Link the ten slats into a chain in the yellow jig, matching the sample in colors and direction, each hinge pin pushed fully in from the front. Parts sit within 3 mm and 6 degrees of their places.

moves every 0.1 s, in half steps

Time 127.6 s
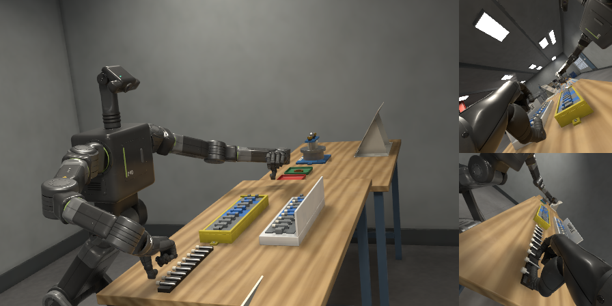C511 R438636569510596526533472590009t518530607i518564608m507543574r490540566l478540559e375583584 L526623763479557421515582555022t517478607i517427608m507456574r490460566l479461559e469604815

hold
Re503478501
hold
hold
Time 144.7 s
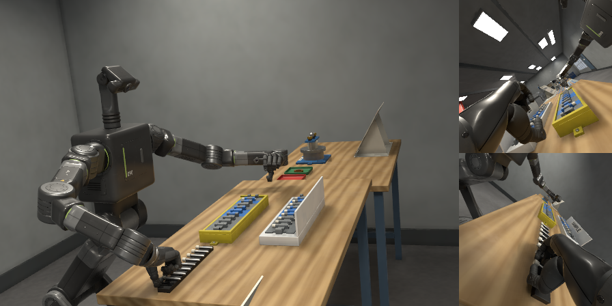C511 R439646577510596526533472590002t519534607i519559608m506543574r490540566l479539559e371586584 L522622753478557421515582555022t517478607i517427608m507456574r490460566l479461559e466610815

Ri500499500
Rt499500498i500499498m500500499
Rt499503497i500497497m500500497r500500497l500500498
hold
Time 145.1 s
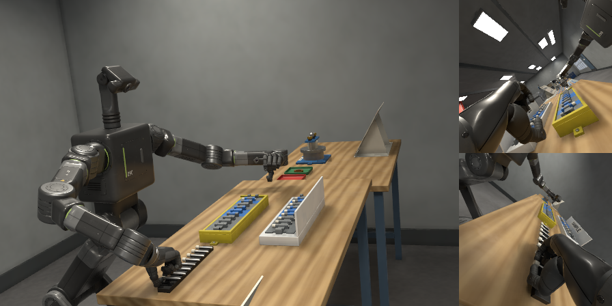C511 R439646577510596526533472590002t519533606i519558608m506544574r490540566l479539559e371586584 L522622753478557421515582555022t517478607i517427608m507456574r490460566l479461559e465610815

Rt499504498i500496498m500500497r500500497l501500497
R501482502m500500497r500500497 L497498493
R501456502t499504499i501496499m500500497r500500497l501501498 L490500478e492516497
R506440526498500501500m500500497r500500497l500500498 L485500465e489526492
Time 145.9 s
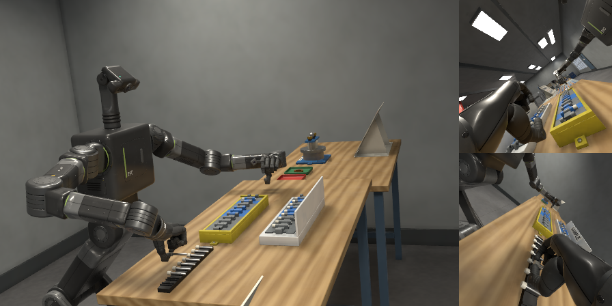C511 R444635595508597523533475591001t518534607i519557608m506544566r490540559l479540553e364580583 L519622745478557421515582555022t517478607i517427608m506456574r490460566l479461559e463615813

R531498640498500501500t501503498i501497498e500496500
R531500640497500499500
R533500639496500500500t501504498i501496498m500500499r500501499l500501499
R533498639m500500498r500501498
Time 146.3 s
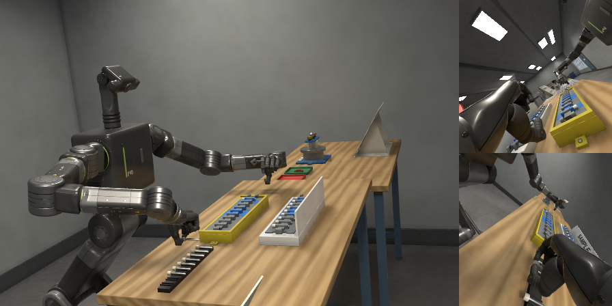C511 R451635622508598521533478592001t518534606i519557608m506545566r490542559l478541553e367581583 L519622745478557421515582555022t517478607i517427608m507456574r490460566l479461559e463615813

R533498639498500501500r500501498l500501498
R531500640498500501500t500505498i500495498m500500498r500501498e571500506
R531500638496500502500e582496510
R532498637
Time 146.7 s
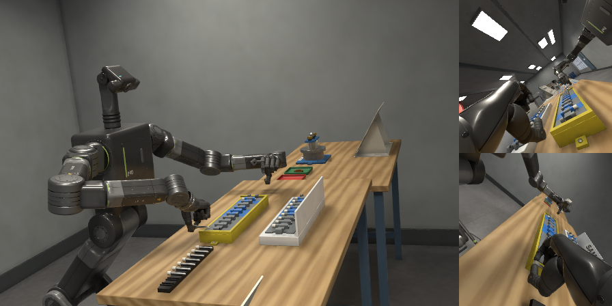C511 R458635650506598518534481592001t518534606i519556608m506544563r490543556l478542551e381581584 L519622745478557421515582555022t517478607i517427608m506456574r490460566l479461559e463615813

R532498637497500499500
R531498636496502500500
R531500636e620484551
R531498636497500499500e621478562
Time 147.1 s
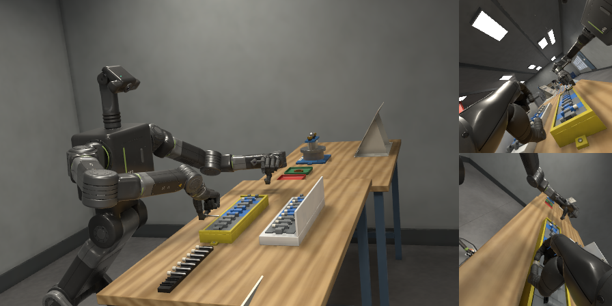C511 R464635678505599516534483592001t518535606i519556608m506544563r490543556l478542551e403580591 L519622745478557421515582555022t517478607i517427608m507456574r490460566l479461559e463615813

R532498637497500499500e620478576
R532500637496500500500e615484587
R531500636496500500500e611482602
R532500637496500500500
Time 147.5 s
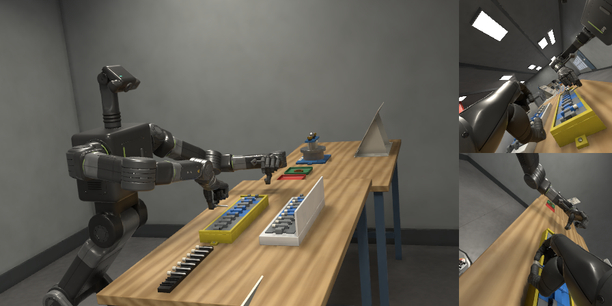C511 R471636706504599513534486593001t518535606i519556608m506544563r490543556l478542551e427576609 L519623745478557421515582555022t517478607i517427608m507456574r490460566l479461559e463615813

R533498635
R531506612497502499500
R528524569
R525530526
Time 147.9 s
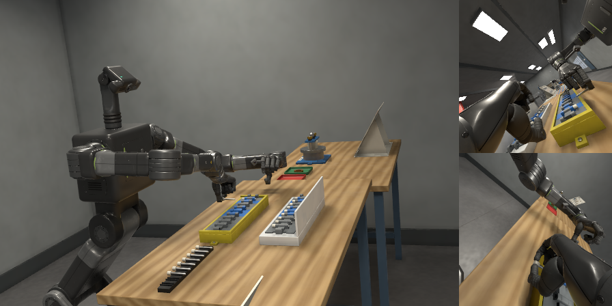C511 R477637727503599511534489593001t518535606i519556608m506544563r490543556l478542551e441577628 L520623745478557421515582555022t517478607i517427608m507456574r490460566l479461559e463616813

R518518500
R511504495t501503499i501496498m500501500
Rt501502500i501497499m500500501r500500501l501500501
Rt500502500m500500503r500499502l501499502
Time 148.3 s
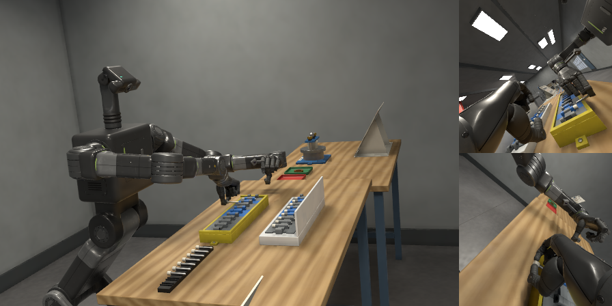C511 R481640728504599511534488593002t519534606i519556608m506545563r490543556l478542551e442579630 L519623745478557421515582555022t517478607i517427608m507456574r490460566l479461559e463616813

Rm500499503r500499503
Rm500499503l500499502
hold
hold
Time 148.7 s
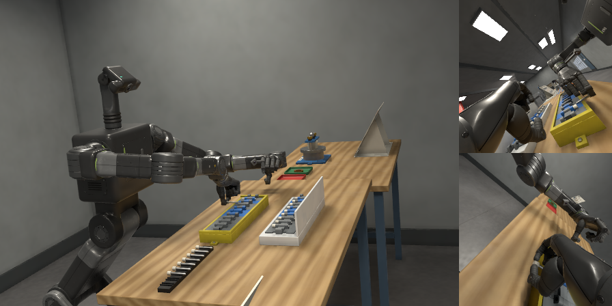C511 R481640728504599511534488593001t518534607i519556608m506544567r490542559l478541554e442579630 L519623745478557421515582555022t517478607i517427608m507456574r490460566l479461559e463616813

R496498497e501492502
R496498495
hold
hold
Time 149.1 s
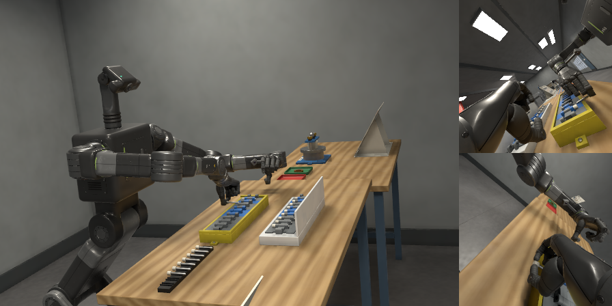C511 R481640728504599511534488593001t518534607i519556608m506544567r490542559l478541554e442578629 L519623745478557421515582555022t517478607i517427608m506456574r490460566l479461559e463615813

hold
hold
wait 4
R500494496500506500500
R504490494500512500500
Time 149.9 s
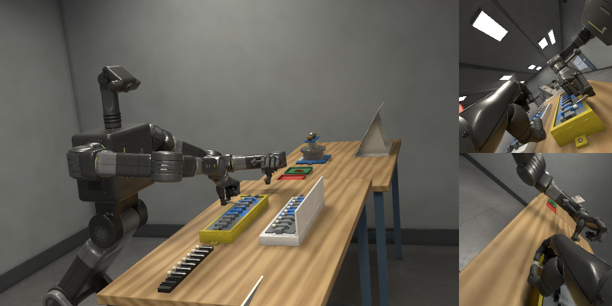C511 R481640728504599511535488593001t518534607i519556608m506544567r490542559l478541554e441578629 L519623745478557421515582555022t517478607i517427608m506456574r490460566l479461559e463615813

R510492493
R514496493499504498500
R518498491
R520496491
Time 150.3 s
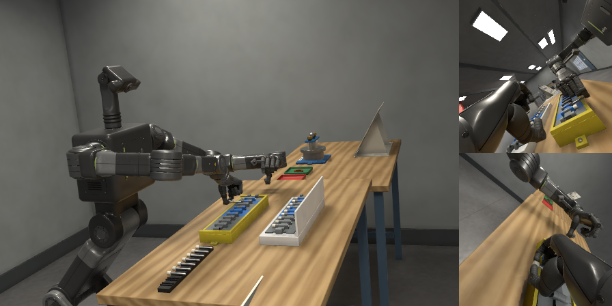C511 R484639726505599510539489591001t518534607i519556608m506544567r490542559l478541554e441577629 L519623745478557421515582555022t517478607i517427608m506456574r490460566l479461559e463615813

R525498488
R530498488
R528498489
R522498490i500498499m500500501r500499501
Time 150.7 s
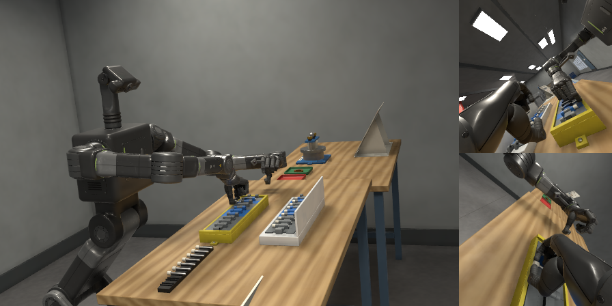C511 R489639724505599510539489591001t518534607i519556608m506544567r490542559l478541554e442579630 L519623745478557421515582555022t517478607i517427608m507456574r490460566l479461559e463615813

R514498493t500501500i500499500m500500501r500500501
R506496495t500499500i500501500m500500499r500501500
R499496498t500498500i500501500m500500499r500501499e502494504
R493498499500500500500t500498500i500502500e501492502
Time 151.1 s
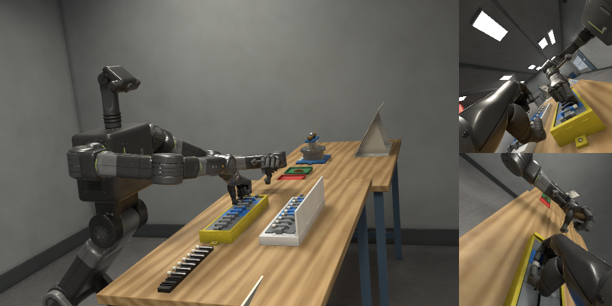C511 R492639723505599510539489591003t518533607i519557609m506544567r490542560l478540554e442580630 L519623745478557421515582555022t517478607i517427608m507456574r490460566l479461559e463615813

R484498503498494501500t500497500i500503500
R477500502495488503500t500495500i499507499m500500502r500499501l500500501
R476500492491490504500t500498499m500500504r500498503l500500502
R482500480489496505500t500500499m500500505r500499504l500500503
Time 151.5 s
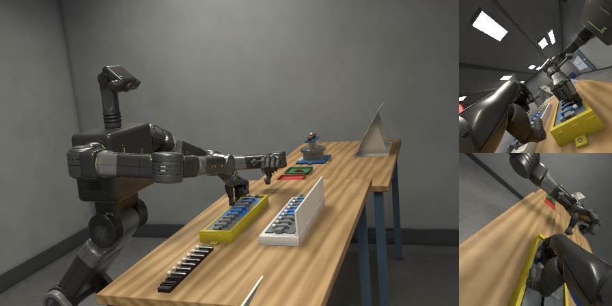C511 R488640723503600507534492594010t518528607i518563608m506543569r490541561l478540555e442579630 L519623745478557421515582555022t517478607i517427608m507456574r490460566l479461559e463615813

R497498475491500504500m500500505r500499505l500500502
R513500481496500502500r500499503l500500502
R515500489i500499500r500500502
Rr500500501
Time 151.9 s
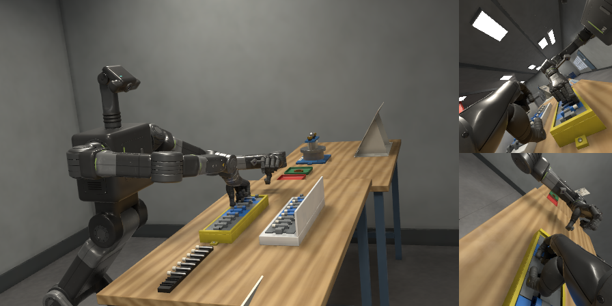C511 R489640719501600503534496594010t518529606i518565608m506543574r490540565l478540557e442579630 L519623745478557421515582555022t517478607i517427608m507456574r490460566l479461559e463615813

R499496498l501500501
hold
Rl500499501
Ri499500500l500499501
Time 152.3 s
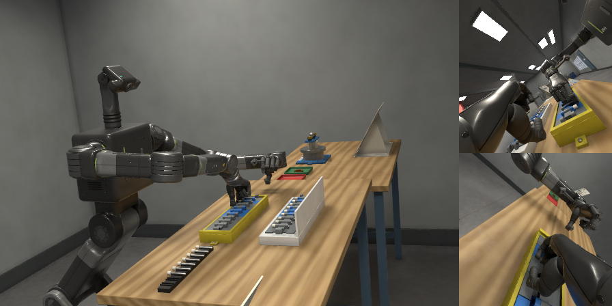C511 R490640719501600503534496594009t518529606i518564608m506543574r490540566l479540559e442579630 L519623745478557421515582555022t517478607i517427608m507456574r490460566l479461559e463615813

R497494499
R493474499
R489452492e495468489
R478454453502500499500e475472452
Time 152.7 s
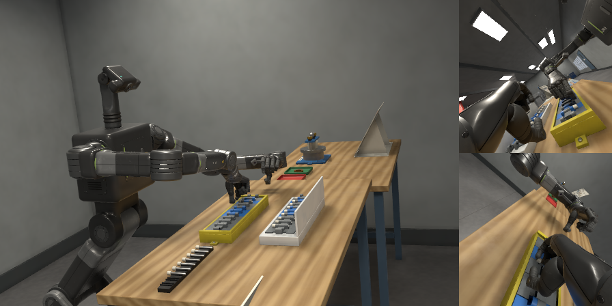C511 R489637719501600503534496594009t518530606i518564608m506543574r490540566l478539559e441576629 L520623745478557421515582555022t517478607i517427608m507456574r490460566l479461559e463615813

R465472408504500498500e451488415
R456490375506500499500t499500500e429508392
R453494369508500498500e413514393
R453498369506500499500e407518403
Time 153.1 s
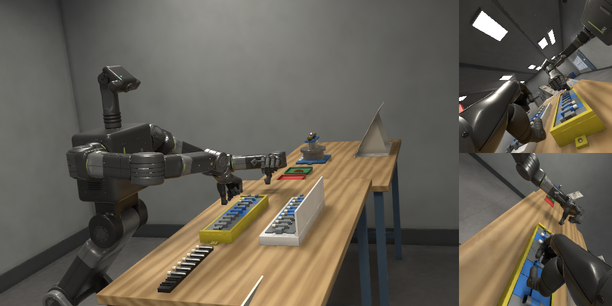C511 R483632701503600506535493594009t518530606i518564608m506543574r490540566l478539559e428575609 L519623745478557421515582555022t517478607i517427608m507456574r490460566l479461559e463615813

R453498369506500499500e398522411
R455500369506500499500e394522422
R455500369505500497500e390518433
R454500367505498497500e392516445
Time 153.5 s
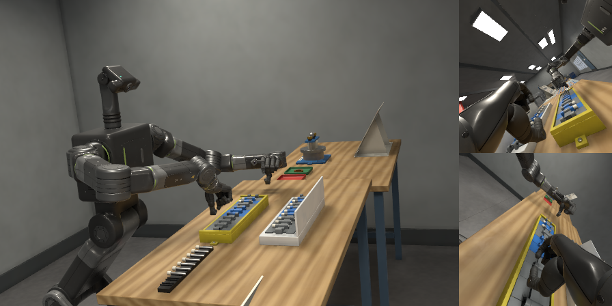C511 R474632675504599511535488593009t517530606i518564608m506543574r490540566l478539559e406579593 L519623745478557421515582555022t517478607i517427608m507456574r490460566l479461559e463615813

R453500369506498499500e395512457
R456500370506500499500e400508466
R455502369506500499500e404508475 L497498499
R454500367506500499500e409504481
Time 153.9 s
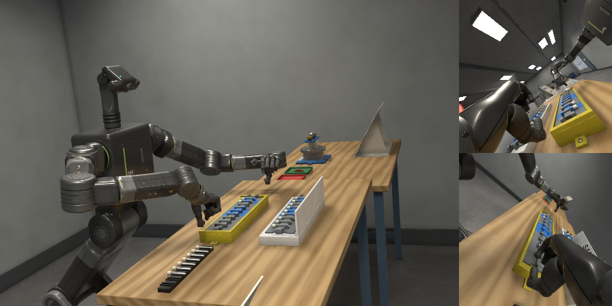C511 R465632649506599515534483592009t517530606i518564608m506543574r490540566l478539559e385581585 L519623745478557421515582555022t517478607i517427608m506456574r490460566l479461559e463615813

R455498369506500499500e423498488
R456500370506500499500e437496493
R458500370505500497500
R456498370505500497500
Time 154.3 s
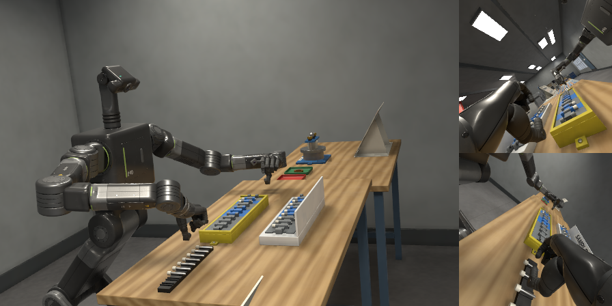C511 R455632619508598521534478591009t517530606i518564608m506543574r490540566l478539559e370581583 L519622745478557421515582555022t517478607i517427608m507456574r490460566l479461559e463615813

R456498370504500500500
R456500370504500500500
R458502376506500499500
R466512401e509502500
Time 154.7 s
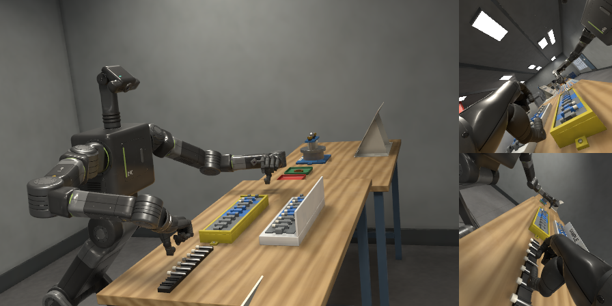C511 R446632593510596525534473590009t517530606i518564608m506543574r490540566l478539559e366582583 L519622745478557421515582555022t517478607i517427608m507456574r490460566l479461559e463615813

R477522433502498499500e520502499
R491522467
R497514488
hold
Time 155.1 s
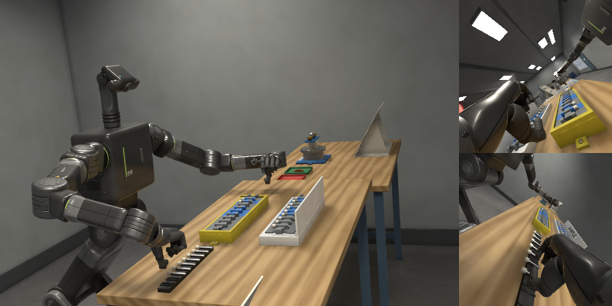C511 R443636583510596526533472590009t517530606i518564608m506543574r490540566l478539559e369582583 L519622745478557421515582555022t517478607i517427608m507456574r490460566l479461559e463615813

hold
hold
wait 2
R499498503
R500498504
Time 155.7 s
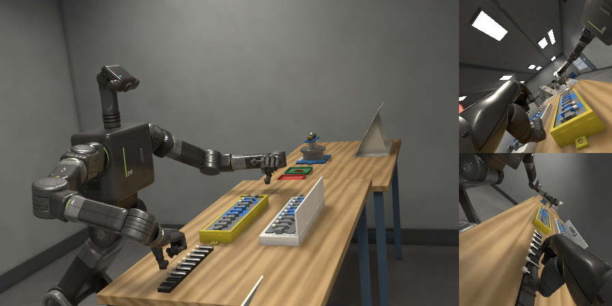C511 R443636584510596526533472590009t517530606i518564608m506543574r490540566l478539559e369582583 L519622745478557421515582555022t517478607i517427608m506456574r490460566l479461559e463615813

hold
hold
hold
R496518502
R492536502
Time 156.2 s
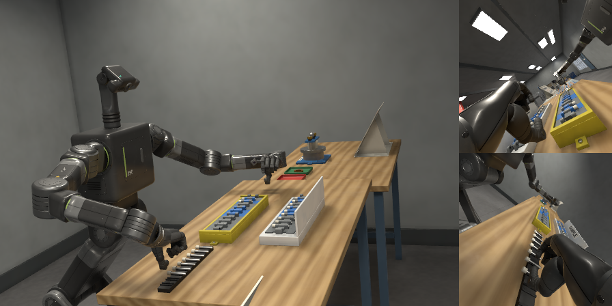C511 R443638584510596526533472590009t517530606i518564608m506543574r490540566l478539559e369583584 L519622745478557421515582555022t517478607i517427608m507456574r490460566l479461559e463615813

R493544503
R497538504500502500500
R499526503
R499516503
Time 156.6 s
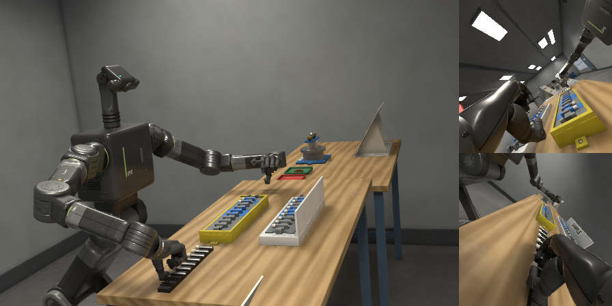C511 R442645584510596526534472590009t518530606i518564608m506543574r490540566l478539559e369585584 L519622745478557421515582555022t517478607i517427608m507456574r490460566l479461559e463615813

hold
R503502501t499502501i500497500
Rt499505500i501495500
Ri501495500
